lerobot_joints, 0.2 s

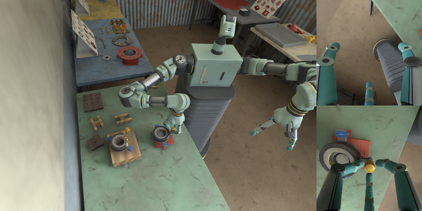R joints 70 58 -65 137 -138 129 127, 347 -254 79, 0 0 -100, 13 99 0, 33, tips 0 -23 145, 22 13 146, -22 13 146. L joints 122 18 -100 68 -106 126 -84, 542 109 332, 0 0 -100, 0 -100 0, 142, tips 0 82 147, 71 -41 147, -71 -41 147. Torso joints 342. Base. Camera 899 -445 928, -65 10 -75, 7 99 7
{"right_j1.pos": 70.2, "right_j2.pos": 57.7, "right_j3.pos": -64.9, "right_j4.pos": 136.6, "right_j5.pos": -138.2, "right_j6.pos": 129.2, "right_j7.pos": 127.3, "right_grip.pos": 24, "right_thumb_x.pos": 0.0, "right_thumb_y.pos": -22.9, "right_thumb_z.pos": 145.5, "right_index_x.pos": 22.0, "right_index_y.pos": 13.0, "right_index_z.pos": 146.4, "right_middle_x.pos": -22.3, "right_middle_y.pos": 13.0, "right_middle_z.pos": 146.4, "left_j1.pos": 122.3, "left_j2.pos": 17.8, "left_j3.pos": -100.5, "left_j4.pos": 68.2, "left_j5.pos": -106.2, "left_j6.pos": 126.3, "left_j7.pos": -84.2, "left_grip.pos": 100, "left_thumb_x.pos": 0.0, "left_thumb_y.pos": 82.0, "left_thumb_z.pos": 146.6, "left_index_x.pos": 71.1, "left_index_y.pos": -41.0, "left_index_z.pos": 146.5, "left_middle_x.pos": -71.1, "left_middle_y.pos": -41.0, "left_middle_z.pos": 146.5, "t1.pos": 342.4, "forward.pos": 0.0, "left.pos": 0.0, "turn_left.pos": 0.0}

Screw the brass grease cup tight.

{"right_j1.pos": 71.0, "right_j2.pos": 57.7, "right_j3.pos": -64.8, "right_j4.pos": 136.6, "right_j5.pos": -137.6, "right_j6.pos": 129.7, "right_j7.pos": 126.6, "right_grip.pos": 27, "right_thumb_x.pos": 0.0, "right_thumb_y.pos": -28.9, "right_thumb_z.pos": 147.5, "right_index_x.pos": 22.3, "right_index_y.pos": 13.3, "right_index_z.pos": 146.4, "right_middle_x.pos": -22.6, "right_middle_y.pos": 13.3, "right_middle_z.pos": 146.4, "left_j1.pos": 122.3, "left_j2.pos": 17.8, "left_j3.pos": -100.5, "left_j4.pos": 68.2, "left_j5.pos": -106.2, "left_j6.pos": 126.3, "left_j7.pos": -84.3, "left_grip.pos": 100, "left_thumb_x.pos": 0.0, "left_thumb_y.pos": 82.0, "left_thumb_z.pos": 146.6, "left_index_x.pos": 71.1, "left_index_y.pos": -41.0, "left_index_z.pos": 146.5, "left_middle_x.pos": -71.1, "left_middle_y.pos": -41.1, "left_middle_z.pos": 146.5, "t1.pos": 342.4, "forward.pos": 0.1, "left.pos": 0.0, "turn_left.pos": 0.0}
